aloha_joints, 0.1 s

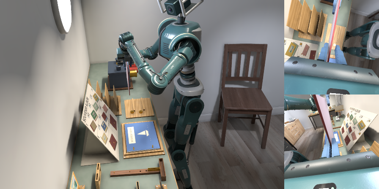R joints 24 40 -33 116 -70 54 -58, 379 -23 270, -1 98 -17, 100 1 0, 4. L joints 63 50 -36 121 104 -98 -22, 371 148 357, 0 -50 -87, -100 -1 0, 22. Torso joints 495. Base. Camera 402 1633 909, -6 -89 -45, -99 9 -5
[1.098, 0.876, -0.636, 2.110, 1.816, -1.718, -0.378, 0.20, 0.412, 0.692, -0.582, 2.023, -1.216, 0.947, -1.014, 0.03, 0.495, 0.000, 0.000, 0.000]

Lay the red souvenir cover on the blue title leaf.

[1.096, 0.875, -0.635, 2.108, 1.819, -1.719, -0.381, 0.25, 0.409, 0.690, -0.579, 2.022, -1.210, 0.946, -1.019, 0.00, 0.495, 0.000, 0.000, 0.000]
